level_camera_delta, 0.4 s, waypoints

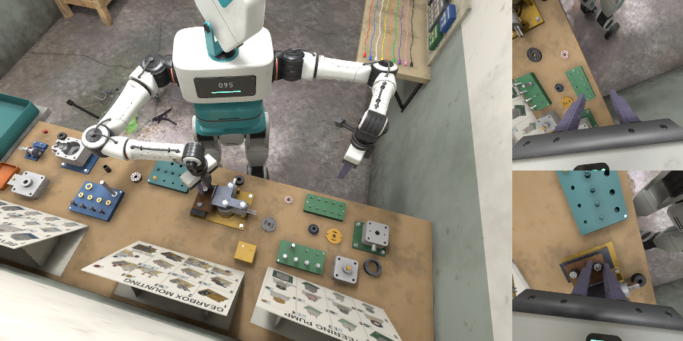R -178 1017 460, 0 100 0, 69 0 72, 26. L 333 877 481, 0 100 0, 51 0 86, 60. Base. Camera 1090, 2 88 47, 100 -2 0

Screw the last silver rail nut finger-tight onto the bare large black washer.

R500500500500498500474 L500500500 B500500500
